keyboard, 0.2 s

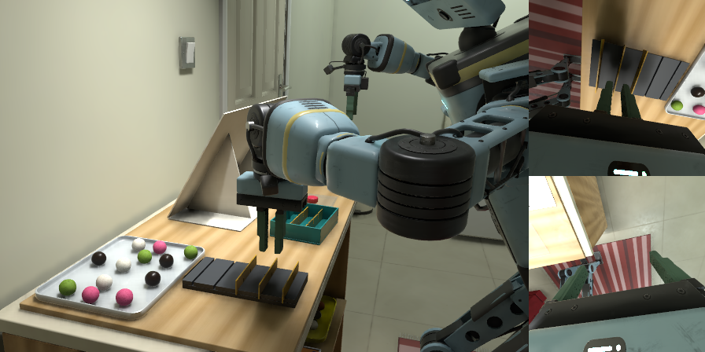R 280 208 1506, 1 100 0, 27 -1 96, 110. L 19 334 760, 1 100 0, -95 0 30, 16. Base. Camera 423, 1 27 96, 100 -2 0

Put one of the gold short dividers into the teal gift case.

L> a1 f15 s7
